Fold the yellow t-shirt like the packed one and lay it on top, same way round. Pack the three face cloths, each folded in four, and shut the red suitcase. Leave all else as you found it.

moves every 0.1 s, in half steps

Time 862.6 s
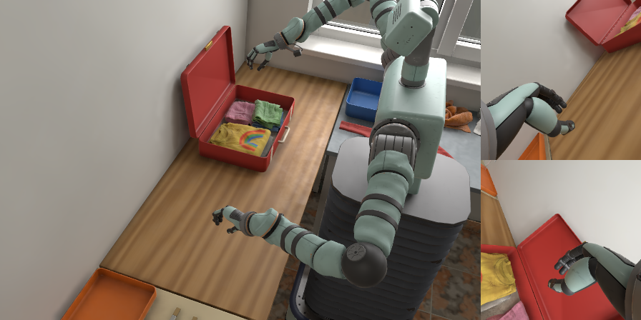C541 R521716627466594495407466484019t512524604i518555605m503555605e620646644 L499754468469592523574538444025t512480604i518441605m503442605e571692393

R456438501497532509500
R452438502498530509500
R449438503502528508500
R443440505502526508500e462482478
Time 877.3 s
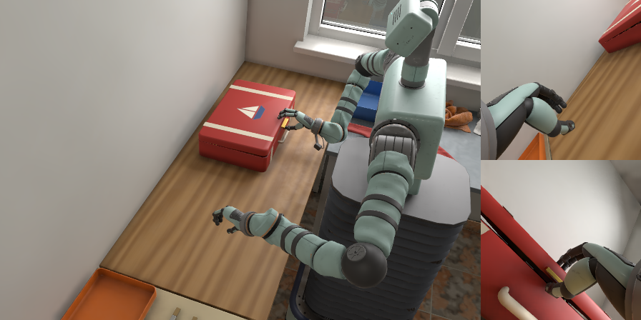C541 R552766609418548530454413516036t513516604i518564606m503564605e629718640 L499754468469592523574538444025t512480604i518441605m503442605e571692393

R500506500
R500506500m500498500
R501506502i500497499
R501506502m500498500
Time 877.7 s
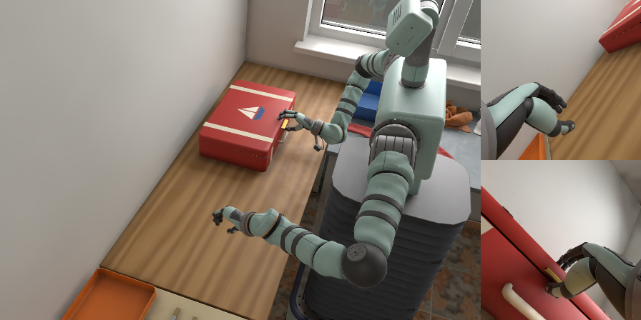C541 R552767609418548530454412516035t513516604i518564606m504564605e629719639 L499754468469592523574538444025t512480604i518441605m503442605e571692393

R500504500
R500504500
R502506501m500498500
R502508501
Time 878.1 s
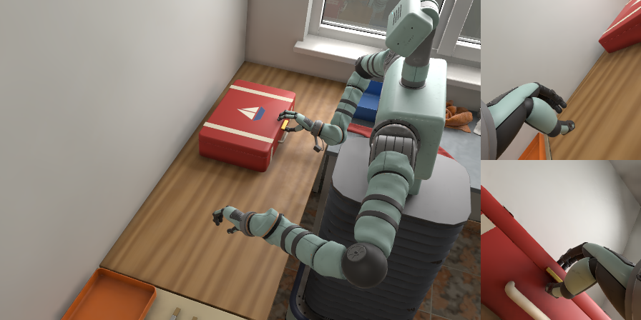C541 R552768609417548530455412516036t513516604i518565605m503565605e629719639 L499754468469592523574538444025t512480604i518441605m503442605e571692393

R501508502i500496499
R501508502i500495499m500495499
R499508502i500493499m500494499
Rm500493499
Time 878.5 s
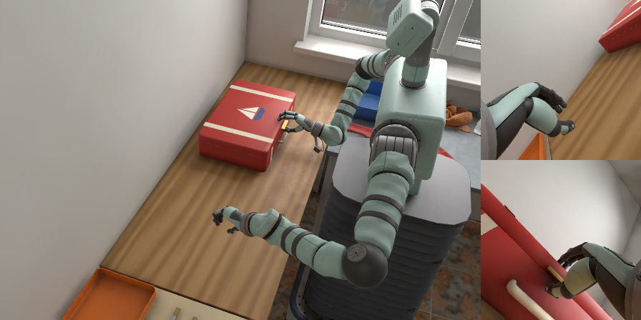C541 R552768608417547530455412515038t513516604i518567605m503567605e629720639 L499754468469592523574538444025t512480604i518441605m503442605e571692393

Ri500492499m500492499
Ri500491500m500491499
R501506502i500490500 Lt500502500i500499500m500498500
R501498502m500490499
R502492499t500499500i500491499m500491499 Lt500503500i500498500m500497500
R506486498 Lt500503500i500497500m500497500
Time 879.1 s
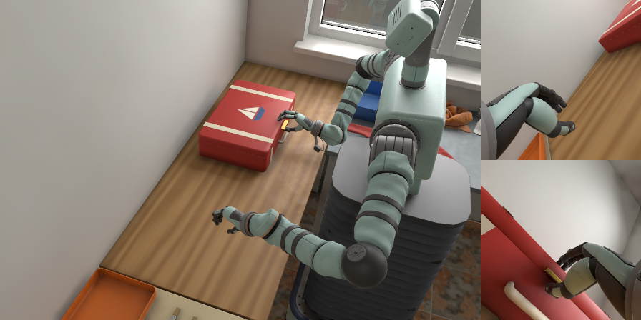C541 R552767608417548530455412516035t513516604i518563606m503563605e630719639 L499754468469592523574538444028t512481604i518440605m503440605e571692393

R515484495t500498500i500495499m501496499
R525484493498500499500i500498499 Lt500504500i500496500m500496500
R530486489i500504500m500504500 Lt500503500i500498500m500498500
R532488488499498498500t500498500i500508500m500507500 Lt500505500i500495500m500495500
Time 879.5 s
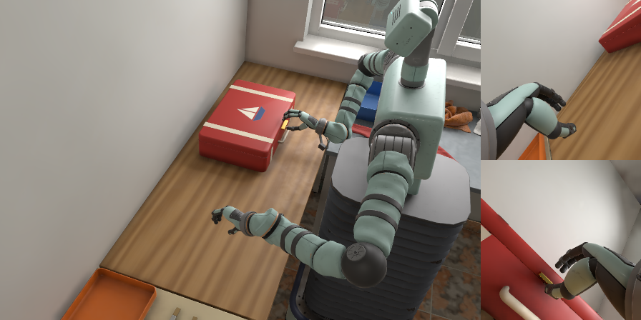C541 R556765607418549529454413517032t513514604i518559605m504559605e633718640 L499754468469592523574538444036t512485604i518436605m503436605e571692392

R530488489499498496500t500499500i500506501m500506501 Lt500502500i500498500m500498500
R526484490499498496500t500496500i500507500m500507500 Lt501506500i500494500m500495500
R522482489498498494500t500498500i500503500m500503500 Lt501502500i500498500m500498500
R521482485498496494500t500494500i500506500m500506500 Lt500506500i500494500m500494500
